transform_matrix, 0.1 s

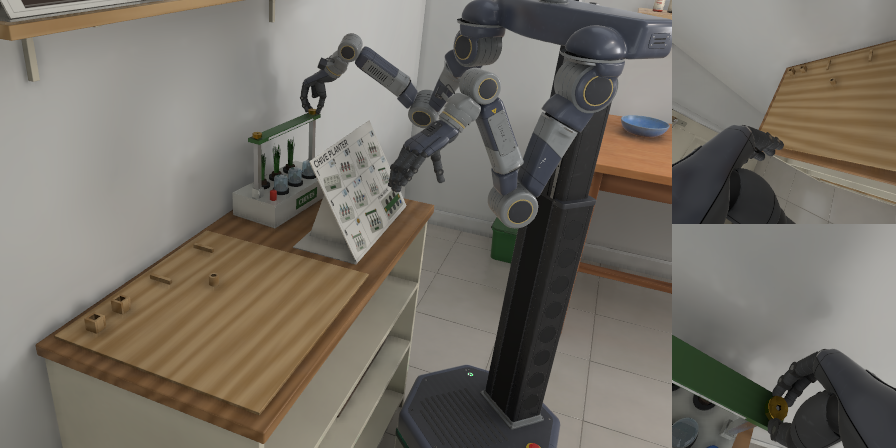R 411 -582 276, 1 0 -100, 57 -82 0, 20, tips 14 29 124, 24 65 125, 6 63 125, -10 42 56, -22 42 51. L 428 145 325, 0 0 -100, -100 0 0, 96, tips 15 12 123, 21 -106 124, 4 -106 125, -13 -107 122, -28 -104 102. Base. Camera 1070 1239 835, -34 -83 -45, -93 36 5
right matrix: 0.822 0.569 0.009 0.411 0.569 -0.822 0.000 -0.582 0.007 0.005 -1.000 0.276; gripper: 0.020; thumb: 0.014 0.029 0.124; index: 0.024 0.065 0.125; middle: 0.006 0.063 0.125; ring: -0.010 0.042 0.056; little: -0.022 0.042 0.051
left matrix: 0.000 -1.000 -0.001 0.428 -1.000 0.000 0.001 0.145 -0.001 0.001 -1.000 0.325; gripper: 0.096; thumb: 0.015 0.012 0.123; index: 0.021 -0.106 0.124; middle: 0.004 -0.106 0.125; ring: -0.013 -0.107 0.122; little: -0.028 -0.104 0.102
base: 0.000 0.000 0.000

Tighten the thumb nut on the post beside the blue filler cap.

right matrix: 0.808 0.589 -0.001 0.412 0.589 -0.808 0.002 -0.580 0.000 -0.002 -1.000 0.277; gripper: 0.006; thumb: 0.014 0.030 0.124; ring: -0.010 0.043 0.056; little: -0.021 0.041 0.051
left matrix: 0.000 -1.000 -0.002 0.429 -1.000 0.000 0.002 0.145 -0.002 0.002 -1.000 0.325
